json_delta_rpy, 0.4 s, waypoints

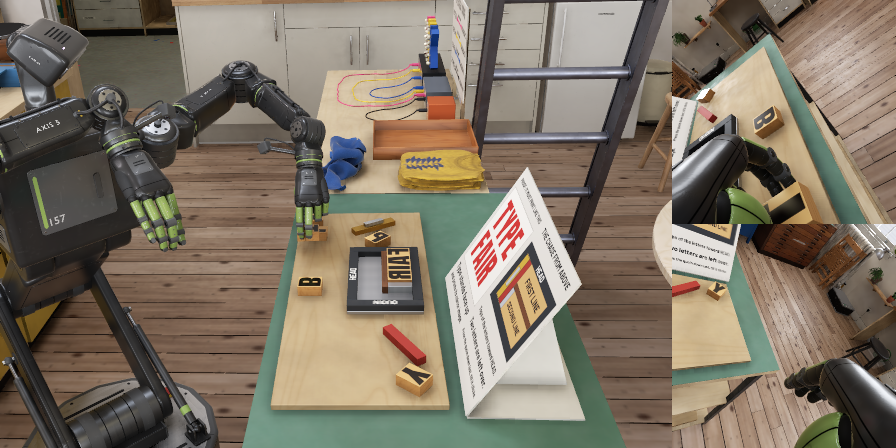R 424 30 265, 0 0 -100, 100 0 0, 96, tips 15 -12 123, 21 106 124, 4 106 125, -13 107 122, -28 104 102. L 309 428 68, 0 0 -100, -79 62 0, 33, tips 15 -23 125, 24 -70 125, 7 -71 125, -10 -40 58, -21 -40 52. Base. Camera 1432 -419 828, -68 57 -47, 65 76 -3

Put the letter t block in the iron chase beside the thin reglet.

{"right": {"thumb": {"thumb_x": 0.0, "thumb_y": 0.1, "thumb_z": 0.0}}, "left": {"position": {"x": -0.5, "y": 0.0, "z": 16.0}, "rotation": {"roll": -0.1, "pitch": 0.1, "yaw": 0.0}, "grip": 0.19, "thumb": {"thumb_x": 1.9, "thumb_y": -19.5, "thumb_z": -4.8}, "index": {"index_x": -1.4, "index_y": 10.6, "index_z": -2.7}, "middle": {"middle_x": -0.5, "middle_y": 8.8, "middle_z": -2.9}, "ring": {"ring_x": -0.9, "ring_y": -1.7, "ring_z": -1.8}, "little": {"little_x": -0.3, "little_y": -1.8, "little_z": -1.7}}}
